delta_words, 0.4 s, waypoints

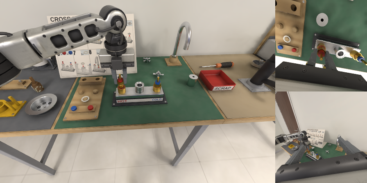R 312 9 218, -63 7 77, 77 -11 63, 110. L -68 292 366, 0 100 0, 100 0 7, 25. Base. Head -1 44. Camera 398, 0 69 72, 100 0 0

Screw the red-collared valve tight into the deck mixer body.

R right 0 L down 4 tipaway 0 close 10 B500500500
